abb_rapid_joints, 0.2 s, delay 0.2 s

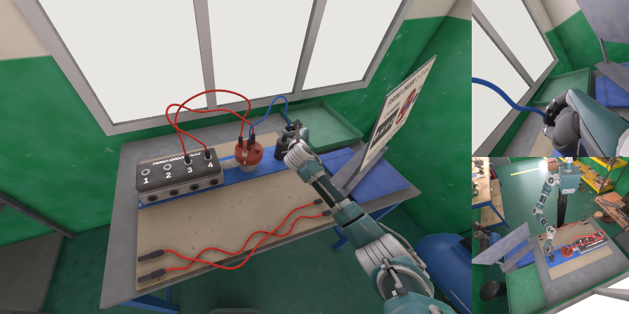R joints 32 33 -36 88 -15 -49 138, 732 -220 189, 84 39 -39, 42 -91 1, 12, tips 15 33 124, 24 59 125, 6 61 125, -10 43 56, -22 42 51. Torso joints 781. Base. Camera 133 -5 681, 67 0 -74, -1 -100 0
MoveAbsJ [32.2,32.6,-35.5,87.7,-14.9,-49.3,137.5], vmax, fine, tool0;
g_MoveTo 11.9;
Set_thumb [15.0,32.8,123.8];
Set_index [24.0,58.5,125.4];
Set_middle [5.8,61.0,125.1];
Set_ring [-10.0,43.0,55.9];
Set_little [-22.0,42.1,50.7];
Set_torso [781.2];
Set_base [0.0,0.0,0.0];

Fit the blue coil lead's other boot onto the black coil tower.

MoveAbsJ [32.7,32.4,-36.0,87.0,-13.9,-50.0,136.2], vmax, fine, tool0;
g_MoveTo 0.3;
Set_thumb [18.6,57.9,114.1];
Set_index [21.7,45.6,120.2];
Set_middle [5.3,48.9,119.9];
Set_ring [-10.1,43.3,55.8];
Set_little [-21.7,42.1,50.6];
